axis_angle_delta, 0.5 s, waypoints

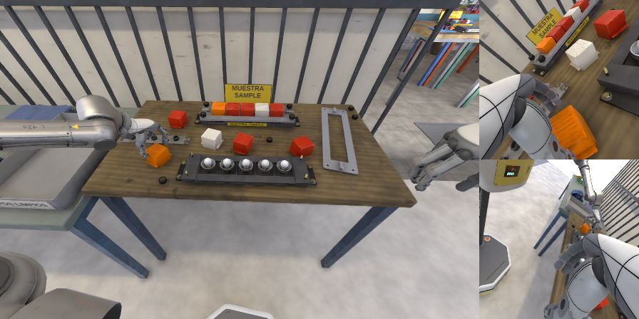R 418 -320 1112, 0 0 -100, 0 100 0, 59, tips 12 13 134, 26 88 135, 7 88 135, -11 44 71. L 597 418 915, 0 0 -100, -94 33 0, 74, tips 11 -5 134, 26 -94 135, 7 -97 135, -11 -43 71. Base. Head 11 46. Camera 133 15 1408, 68 13 -72, 18 -98 0

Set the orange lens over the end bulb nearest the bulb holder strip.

right position: 0.0 0.0 0.0; gripper: 5.9; thumb: 0.0 -0.1 0.0; index: 0.0 0.0 0.0; middle: 0.0 0.0 0.0; ring: -0.1 0.0 0.0
left position: 0.0 0.0 -1.9; rotation: 0.12 -0.94 -0.31 0.1; gripper: 5.5; thumb: 0.2 -0.9 0.0; index: 0.0 1.1 0.0; middle: 0.0 1.0 0.0; ring: 0.0 0.0 0.0
base: 0.0 0.0 0.0
